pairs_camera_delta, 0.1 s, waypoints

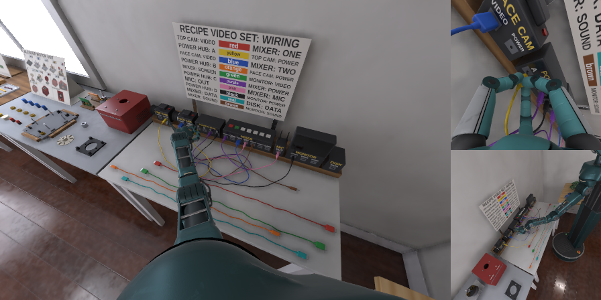R -162 -102 906, 35 -33 87, 89 -18 -43, 1, tips 0 -13 152, 0 0 147, -11 7 152. Base. Head -18 50. Camera 704, 0 -65 -76

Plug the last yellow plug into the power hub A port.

position x=+2 y=-4 z=+3 rotation rx=+0.1 ry=-0.6 rz=-0.5 grip=-1 thumb thumb_x=+0 thumb_y=+16 thumb_z=-9 index index_x=-8 index_y=-5 index_z=-6 middle middle_x=+21 middle_y=-12 middle_z=-14 | base forward=+0 left=+0 turn_left=+0.0 | head pan=+0.2 tilt=+0.0
